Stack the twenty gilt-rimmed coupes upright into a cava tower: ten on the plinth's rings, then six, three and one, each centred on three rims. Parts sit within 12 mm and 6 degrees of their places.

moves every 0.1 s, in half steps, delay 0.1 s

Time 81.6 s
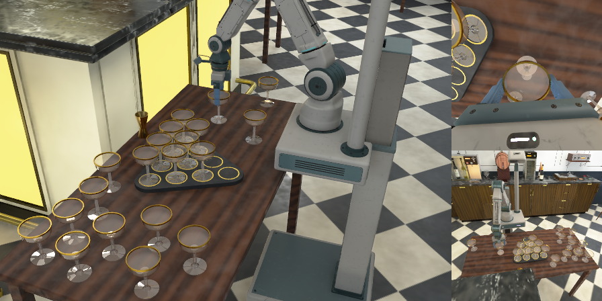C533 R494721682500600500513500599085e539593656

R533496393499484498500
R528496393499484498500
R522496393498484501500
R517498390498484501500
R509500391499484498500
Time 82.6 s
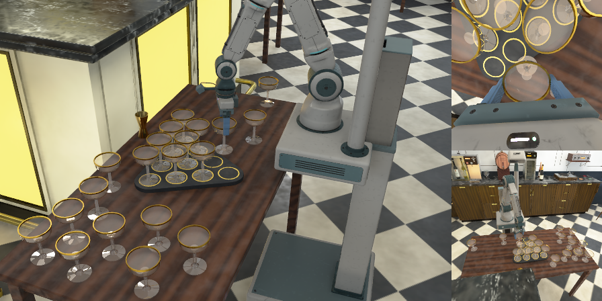C533 R498722626500600501486499599085e543586630

R470506462
R481502483
R492500494
hold
hold
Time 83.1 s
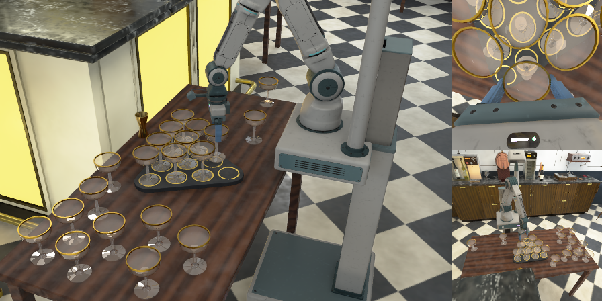C533 R492723619500600500485500599085e537589626

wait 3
R501498502
hold
R501498502
hold
hold
R496508499
R493516498
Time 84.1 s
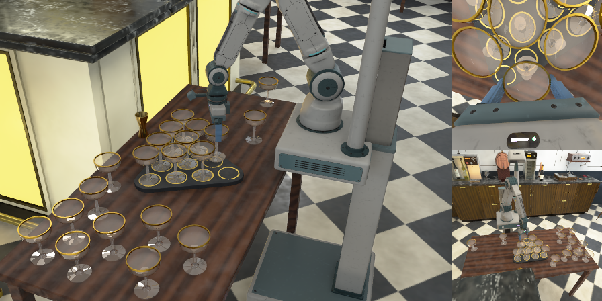C533 R492723619500600500485500599085e536589626

R490518497
R493516498
R496512499
R499508498
hold
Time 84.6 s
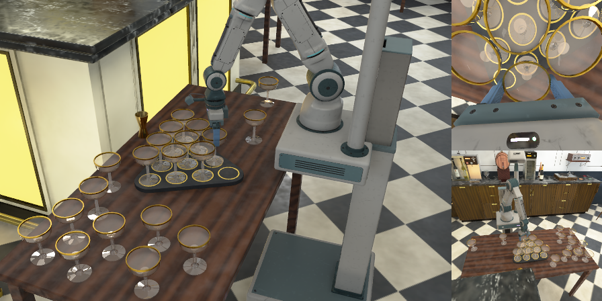C533 R490728619500600500486500599085e532592626

hold
hold
R500498500
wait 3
R500500500500500500508
hold
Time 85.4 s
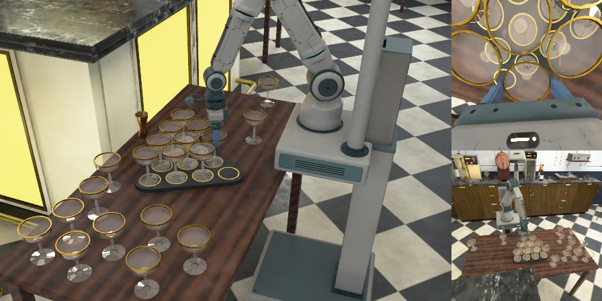C533 R490728618500600500485500599088e532592626

hold
R500492500
R501480502
R501464502
R501450504500500500513
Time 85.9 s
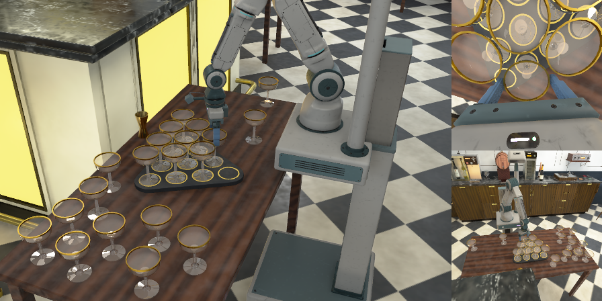C533 R490724619500600500485500599093e536590626

R509456520
R519470542
R530482568500506500500
R540488585500510500500
R546494596500516500500
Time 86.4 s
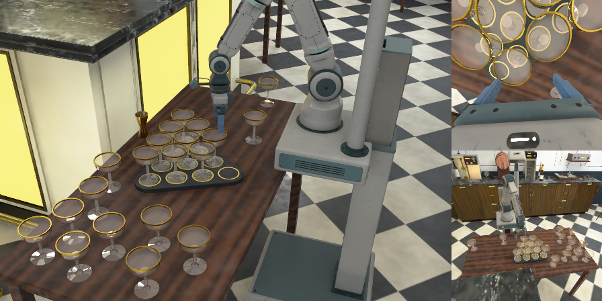C533 R495716629500600500488500599106e544586630

R546496602500520500500
R545498603502520499500
R546500602502520499500
R546500601500522500500
R546500602500522500500
